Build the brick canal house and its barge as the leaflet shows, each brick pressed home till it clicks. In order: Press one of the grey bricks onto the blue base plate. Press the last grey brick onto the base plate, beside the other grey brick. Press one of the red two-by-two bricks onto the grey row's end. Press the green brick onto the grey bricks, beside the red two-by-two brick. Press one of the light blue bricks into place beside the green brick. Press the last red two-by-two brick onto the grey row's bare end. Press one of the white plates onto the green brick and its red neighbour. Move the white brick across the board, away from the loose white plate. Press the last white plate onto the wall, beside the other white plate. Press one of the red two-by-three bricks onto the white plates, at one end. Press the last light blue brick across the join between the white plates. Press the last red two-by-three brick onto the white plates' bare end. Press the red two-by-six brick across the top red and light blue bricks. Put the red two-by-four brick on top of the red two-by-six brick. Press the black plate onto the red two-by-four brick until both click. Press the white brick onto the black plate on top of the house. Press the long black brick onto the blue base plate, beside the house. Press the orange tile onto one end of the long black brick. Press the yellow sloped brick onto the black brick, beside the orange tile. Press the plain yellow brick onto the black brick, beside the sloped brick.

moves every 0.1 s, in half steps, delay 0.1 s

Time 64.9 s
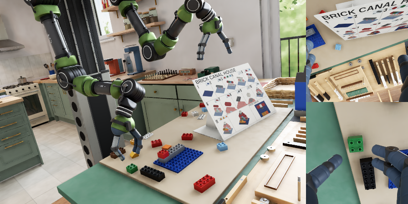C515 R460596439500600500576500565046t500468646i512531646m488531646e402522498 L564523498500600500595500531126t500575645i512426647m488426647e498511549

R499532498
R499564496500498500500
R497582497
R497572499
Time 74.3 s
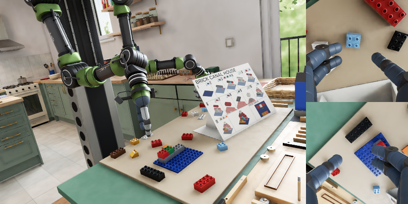C515 R482566423499600502487498599046t500468645i512530646m488531646e411520490 L564593579500600500597500522046t500532645i512469646m488469646e462523586

R458420430497544499500
R457422430497544499500
R459422432498544501500
R459422432498544501500
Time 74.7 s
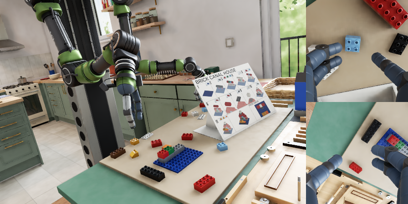C515 R475553410500600501514499599046t500468645i512530646m488531646e415517483 L564596579500600501597500523046t500532645i512469646m488469646e462523586

R464432440498540501500
R470444451498532501500
R482466472498520501500
R489482487
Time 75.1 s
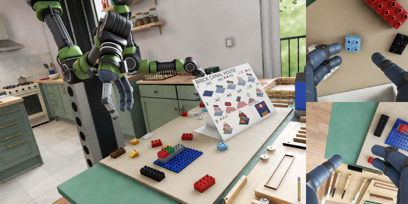C515 R468541399500600500538500593046t500468645i512530646m488531646e419514475 L564596579500600501597500523046t500532645i512469646m488469646e462523586

L499498503
hold
hold
R499500503
